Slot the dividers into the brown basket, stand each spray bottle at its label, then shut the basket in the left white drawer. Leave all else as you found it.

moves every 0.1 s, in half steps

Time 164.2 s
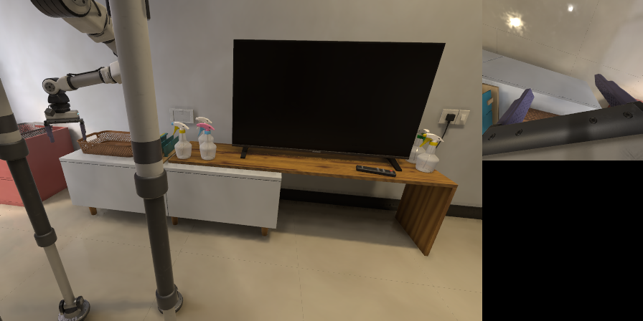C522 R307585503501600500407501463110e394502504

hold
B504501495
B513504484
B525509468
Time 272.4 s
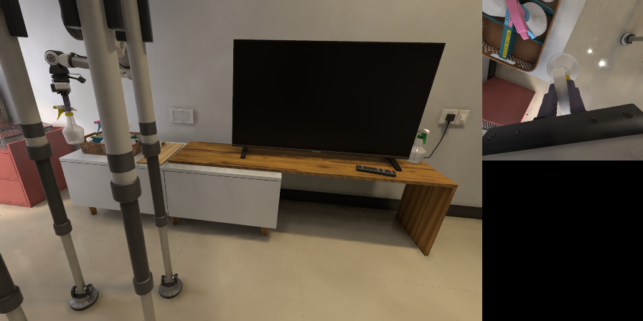C522 R289558541501600499548499412019e379508535

R459498564501500503500e459474508
R486498584
R508498603
R516500606
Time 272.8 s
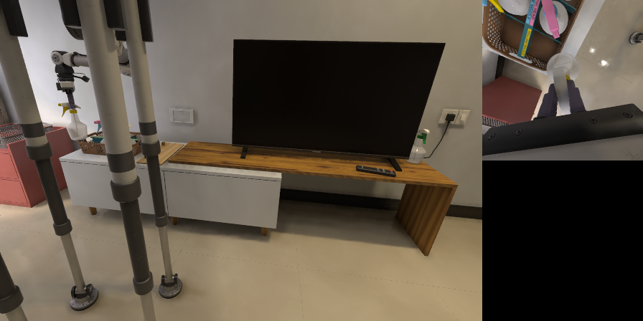C522 R284558560500600499548499412019e372503537

R518498601
R516498587
R514498565
R509498540e494486504
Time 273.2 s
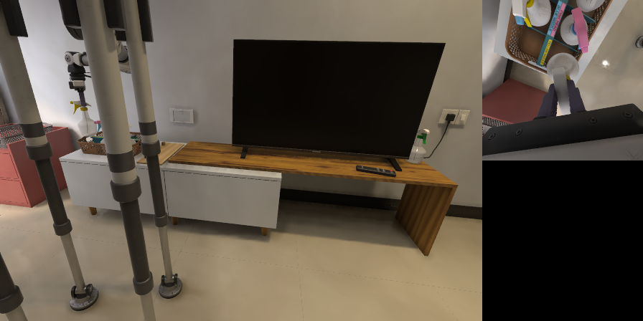C522 R287558576500600499548500412019e370500538

R504498518e496488505
R502500507
hold
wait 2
R500506500
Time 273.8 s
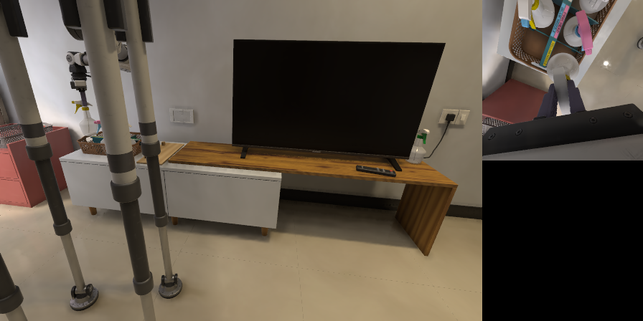C522 R288558577500600500548500412019e370499538

R500516500
R500534500
R500548500
R499562502
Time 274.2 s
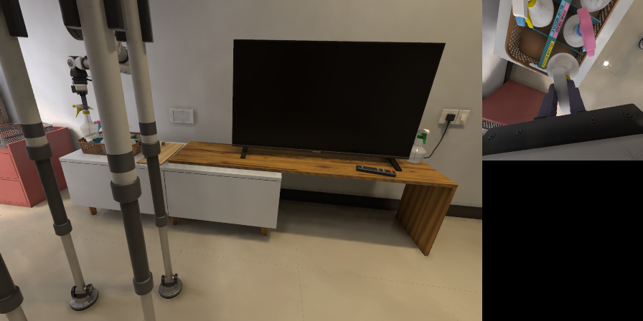C522 R288565577500600500548500413019e369502537

R499570502
R500568500
R500558500
R500542500e491510495
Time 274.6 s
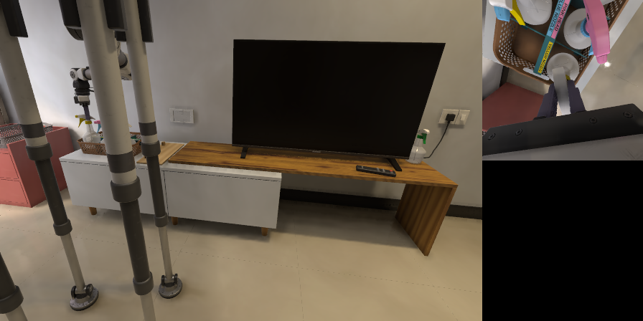C522 R288579577500600500548500413019e366508534

R500530500500500500526
R500518500
R500510500
hold
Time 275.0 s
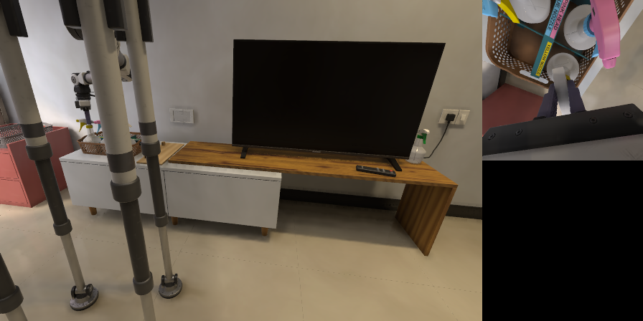C522 R288583577500600500548500413024e365509534

R500500500
hold
hold
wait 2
R500490500
